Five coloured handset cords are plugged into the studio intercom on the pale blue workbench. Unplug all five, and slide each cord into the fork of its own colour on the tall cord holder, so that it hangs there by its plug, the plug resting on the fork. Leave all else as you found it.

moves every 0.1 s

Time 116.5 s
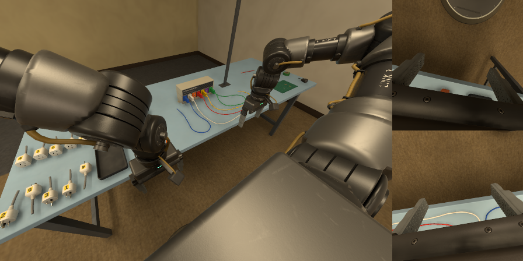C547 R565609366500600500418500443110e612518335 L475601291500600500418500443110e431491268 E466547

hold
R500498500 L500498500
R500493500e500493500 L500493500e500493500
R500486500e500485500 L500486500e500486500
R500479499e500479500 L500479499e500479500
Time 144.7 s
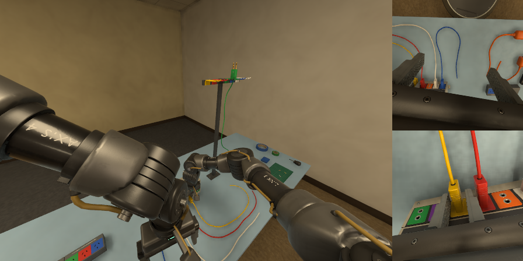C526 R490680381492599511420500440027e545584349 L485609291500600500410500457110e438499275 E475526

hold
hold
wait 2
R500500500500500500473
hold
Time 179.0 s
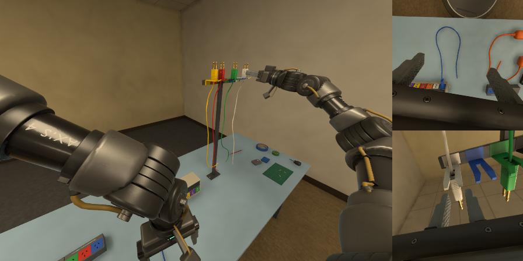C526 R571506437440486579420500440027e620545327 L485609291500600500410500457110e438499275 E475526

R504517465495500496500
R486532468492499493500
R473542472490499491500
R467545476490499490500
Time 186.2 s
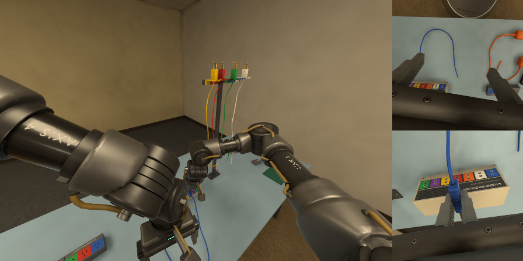C526 R491640365478593529423502436013e561559353 L485609291500600500410500457110e438499275 E475526

R526452522507498504500
R526452522507498505500
R525453522508499505500
R526452523509499506500
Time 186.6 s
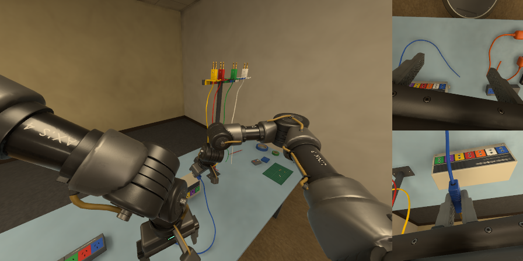C526 R500623373472589537425504434013e579549350 L485609291500600500410500457110e438499275 E475526

R526452523509500507500
R526452522509500507500e545486482
R526451522509500507500e541488481
R526451522510499508500e540492479
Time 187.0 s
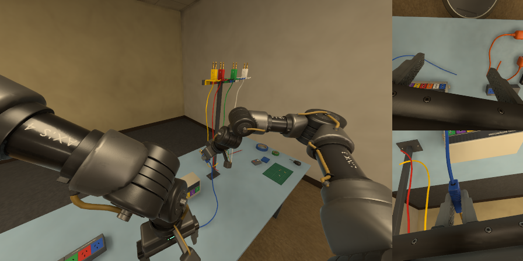C526 R512601384462579549425505434013e596544343 L485609291500600500410500457110e438499275 E475526

R526451522511500509500
R526451522511500509500
R526450523511501510500
R526451523511501510500
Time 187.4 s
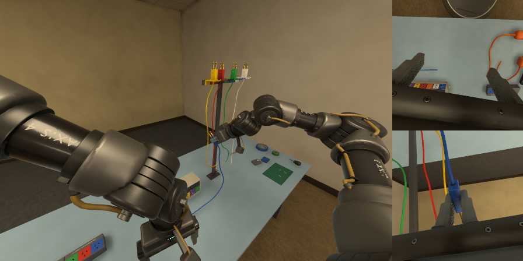C526 R523581393453565560424504435013e612544334 L485609291500600500410500457110e438499275 E475526

R525450522512501510500
R526449522512501511500
R526450522512500511500
R526450522512500511500
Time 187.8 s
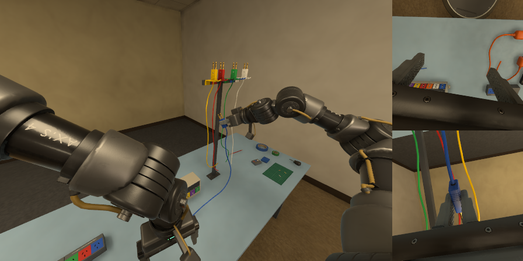C526 R534560402445546569423504436013e622546326 L485609291500600500410500457110e438499275 E475526

R527449522512501510500e516502484
R527449522512501510500
R527449521513501511500
R526449521512501511500
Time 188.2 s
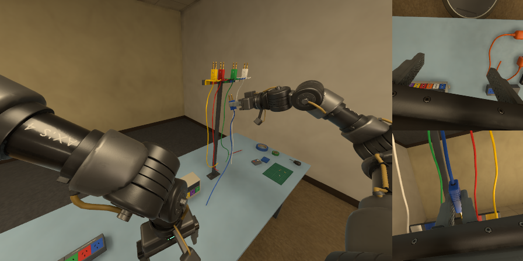C526 R545539411440525576422503438013e628548321 L485609291500600500410500457110e438499275 E475526

R527450521512501511500
R527449521512501511500
R527450520512501511500
R527450519512501510500
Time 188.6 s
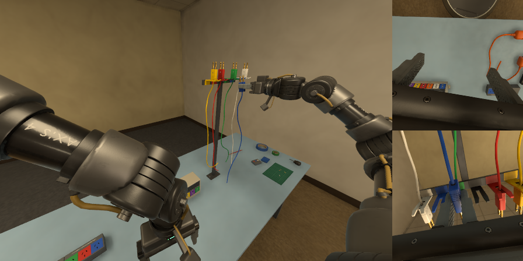C526 R556518419439503579421501439013e629548319 L485609291500600500410500457110e438499275 E475526

R524454518511501509500
R521459516510501508500e496494503
R515471511507501506500
R510481506505501504500
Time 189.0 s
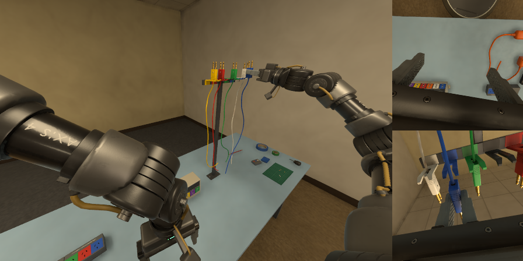C526 R564504425440488579420500440013e627546321 L485609291500600500410500457110e438499275 E475526

R504491502502500502500
hold
hold
hold
